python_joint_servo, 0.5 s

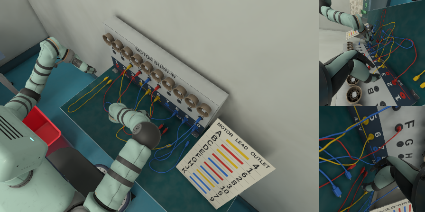R joints 112 19 -117 94 -139 92 -106, 504 -51 97, -5 -44 -90, 100 -10 0, 27, tips 13 11 105, 13 66 105, 5 36 62. L joints 32 42 15 112 115 -116 -33, 501 299 242, 57 1 -82, -1 100 0, 12, tips 13 -22 105, 13 -57 105, 5 -37 62. Torso joints 226. Base. Camera 228 -337 1075, 37 27 -89, 65 -76 4
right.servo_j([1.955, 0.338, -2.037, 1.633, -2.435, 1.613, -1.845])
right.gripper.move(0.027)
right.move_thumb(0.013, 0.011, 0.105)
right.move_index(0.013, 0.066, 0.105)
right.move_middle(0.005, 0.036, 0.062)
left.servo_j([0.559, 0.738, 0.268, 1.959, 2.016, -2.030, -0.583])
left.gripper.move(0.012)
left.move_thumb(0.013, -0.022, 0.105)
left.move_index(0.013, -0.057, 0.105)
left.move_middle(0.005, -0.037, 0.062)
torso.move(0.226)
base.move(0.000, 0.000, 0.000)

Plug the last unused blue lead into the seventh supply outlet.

right.servo_j([1.804, 0.284, -2.065, 1.544, -2.542, 1.554, -1.754])
right.gripper.move(0.011)
right.move_thumb(0.013, 0.023, 0.104)
right.move_index(0.013, 0.054, 0.105)
left.servo_j([0.559, 0.739, 0.269, 1.961, 2.017, -2.029, -0.582])
left.move_middle(0.005, -0.037, 0.061)
